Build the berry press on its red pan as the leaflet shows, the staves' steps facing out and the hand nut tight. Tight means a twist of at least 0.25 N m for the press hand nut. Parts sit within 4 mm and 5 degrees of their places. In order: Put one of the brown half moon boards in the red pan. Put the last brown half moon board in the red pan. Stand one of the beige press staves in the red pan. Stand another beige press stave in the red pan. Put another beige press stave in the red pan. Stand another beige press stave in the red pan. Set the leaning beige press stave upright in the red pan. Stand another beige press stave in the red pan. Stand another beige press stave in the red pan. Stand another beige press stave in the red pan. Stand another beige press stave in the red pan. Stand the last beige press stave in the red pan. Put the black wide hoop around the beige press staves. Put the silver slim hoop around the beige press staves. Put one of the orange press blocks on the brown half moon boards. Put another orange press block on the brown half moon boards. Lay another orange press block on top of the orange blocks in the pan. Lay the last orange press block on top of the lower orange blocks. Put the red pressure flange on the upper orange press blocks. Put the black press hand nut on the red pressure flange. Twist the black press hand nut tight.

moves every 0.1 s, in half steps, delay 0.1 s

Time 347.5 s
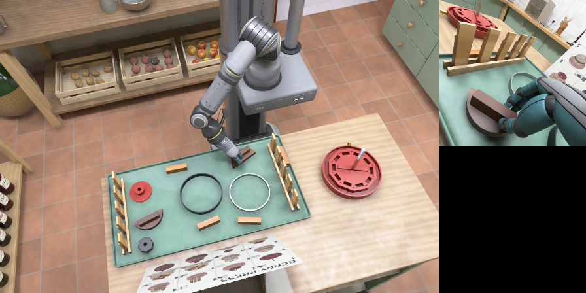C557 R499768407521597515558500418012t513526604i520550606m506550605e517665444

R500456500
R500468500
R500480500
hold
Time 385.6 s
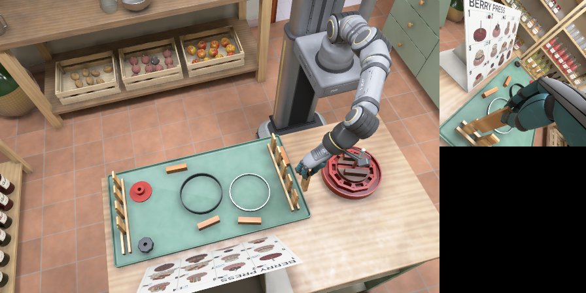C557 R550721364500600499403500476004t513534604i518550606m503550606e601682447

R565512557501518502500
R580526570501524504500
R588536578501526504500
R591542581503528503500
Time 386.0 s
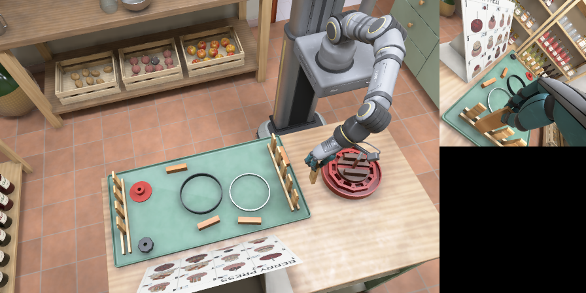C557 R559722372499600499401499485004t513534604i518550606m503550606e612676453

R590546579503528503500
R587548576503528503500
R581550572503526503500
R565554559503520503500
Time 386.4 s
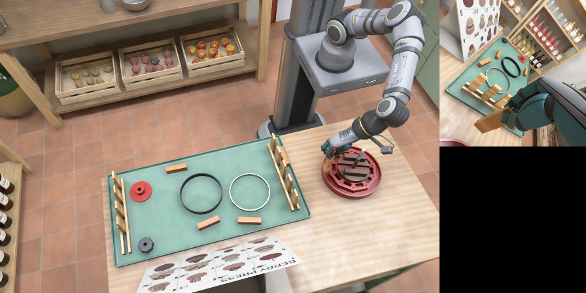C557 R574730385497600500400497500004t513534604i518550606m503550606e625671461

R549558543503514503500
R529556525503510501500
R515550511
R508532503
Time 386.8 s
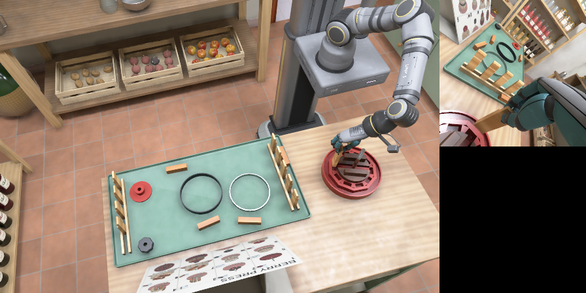C557 R583739393496600502401495510004t513534604i518550606m503550606e632672465

hold
R500506500
hold
hold
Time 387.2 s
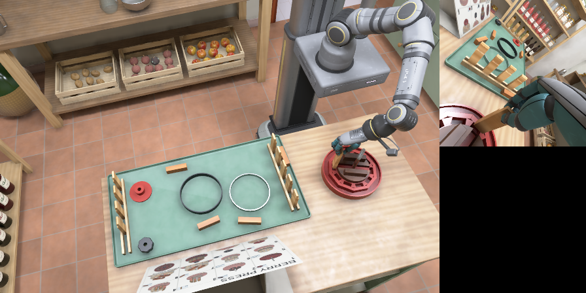C557 R584743393496600502401496511004t513534604i518550606m503550606e633674464

hold
R499502498
R501506497502500499500
R501510497
R501512497
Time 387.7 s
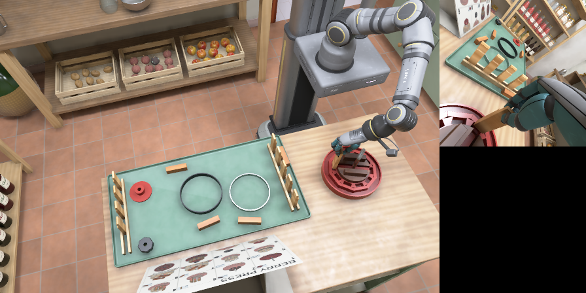C557 R584744393496600502401496511004t513534604i518550606m503550606e633674464

R499514498
R500514500
R500518500
R500522500
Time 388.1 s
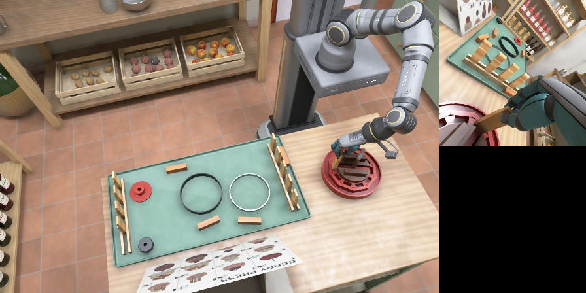C557 R585746393496600503401496511004t513534604i518550606m503550606e633675463

R500528500
R498528501
R498520501
hold
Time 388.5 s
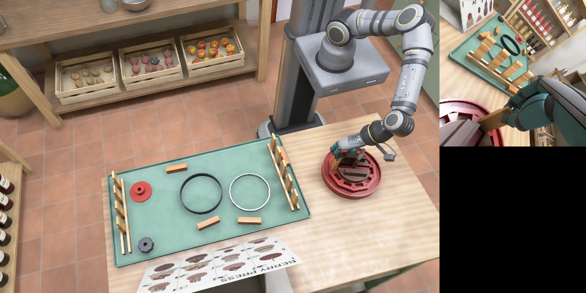C557 R585750393496600503401496511004t513534604i518550606m503550606e634677462

hold
R499502498
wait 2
Rt499501499i500497499m500498499
Rt501500500i500500501m500499500
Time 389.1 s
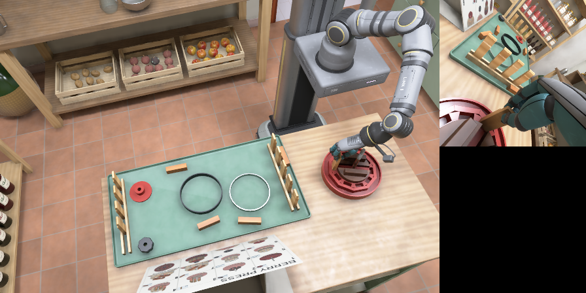C557 R585751393496600503401496511004t513534604i518550606m503550606e634677462

Rt500499500i500501500m500501500
Ri500502500m500502500
Rt500499500i500503500m500503500
Rt500498500i499503500m500503500
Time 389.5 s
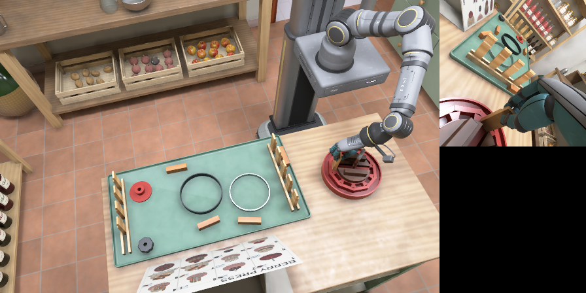C557 R585751393496600503401496511007t513532605i518552606m503551606e634677462

Rt500489500i500508500m500508500
Ri501506500m501506500
Ri502503500m502503500
Rt500496500
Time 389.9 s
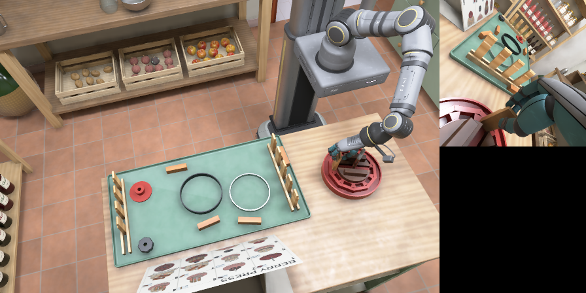C557 R585751393496600503401496511021t513524605i518559606m504558606e634677462

hold
hold
Ri501499500
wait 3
R498490501
R498474501
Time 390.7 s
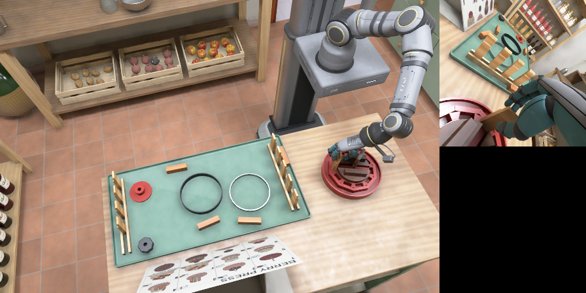C557 R585751393496600503401496511025t512521605i520558606m505558606e634677462

R498452501
R500428500
R500420500
R500424500
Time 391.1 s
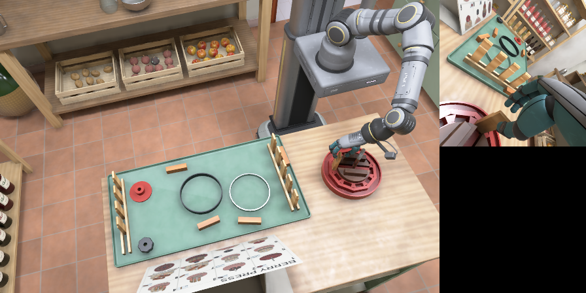C557 R585745393496600503401496511025t512521605i520558606m505558606e633675463

R497442499
hold
R497486499
hold
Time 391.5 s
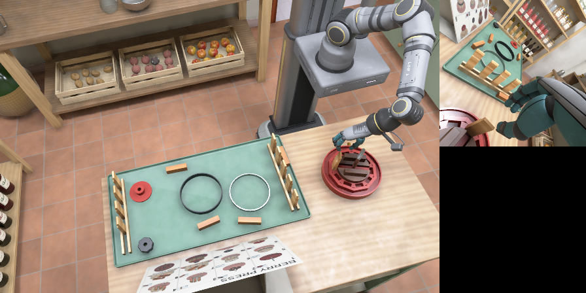C557 R585735393496600503401496511025t512521605i520558606m505558606e631671466

hold
hold
B500498500
B500492500
B500483500
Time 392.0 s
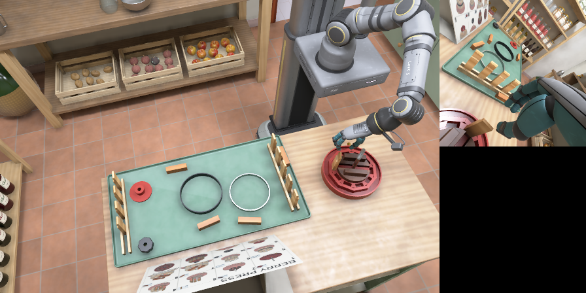C557 R585734393496600503401496511025t512521605i520558606m505558606e631671466

B500473499
B500464499
B500457499
B500450499
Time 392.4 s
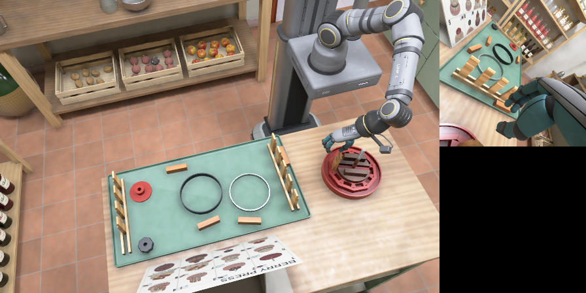C557 R574734390496600503401496511025t512521605i520558606m505558606e621671463

B500443499
B500438499
B500434499
B500431499
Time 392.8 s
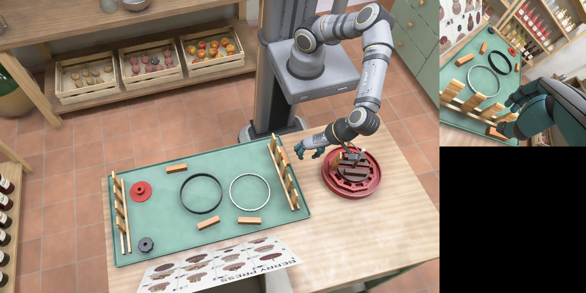C557 R551734385496600503401496511025t512521605i520558606m505558606e598671457

B500429499
B500428499
B500429499
B500432499
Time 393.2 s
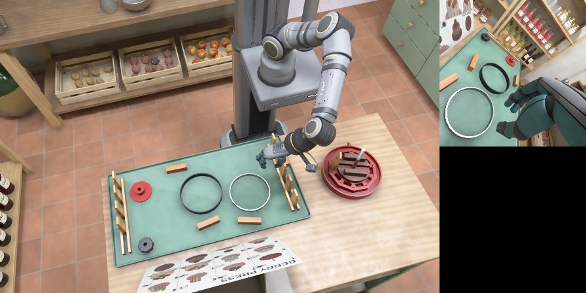C557 R521734378496600503401496512025t512521605i520558606m505558606e568671450

B500436499
B500440499
B500446499
B500452499
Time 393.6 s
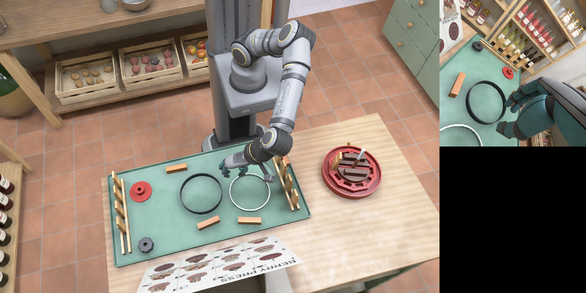C557 R494734372496600503401496512025t512521605i520558606m505558606e541671444

R503498501 B500460499
B500468500
B500477500
B500486500
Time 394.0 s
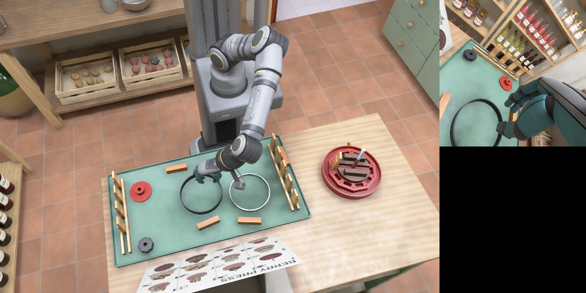C557 R476734368496600503401496512025t512521605i520558606m505558606e524671440

hold
hold
hold
hold
